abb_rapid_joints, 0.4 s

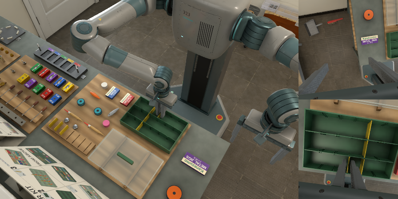R joints 95 12 -106 119 -94 75 -74, 437 22 41, 0 0 -100, 1 -100 0, 14. L joints 105 69 -83 113 -77 107 -134, 494 422 258, 0 0 -100, 0 -100 0, 128. Torso joints 651. Base. Camera 975 352 1053, -46 -34 -82, -57 82 -1
T_ROB_R: MoveAbsJ [94.6,12.3,-105.9,119.3,-93.8,74.7,-73.6], vmax, fine, tool0;
T_ROB_R: g_MoveTo 13.9;
T_ROB_L: MoveAbsJ [104.6,69.4,-83.1,113.3,-76.9,106.6,-133.9], vmax, fine, tool0;
T_ROB_L: g_MoveTo 128.0;
Set_torso [651.5];
Set_base [0.0,0.0,0.0];

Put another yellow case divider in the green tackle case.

T_ROB_R: MoveAbsJ [96.8,14.0,-104.1,119.5,-90.7,75.8,-75.6], vmax, fine, tool0;
Set_base [0.1,0.1,0.0];
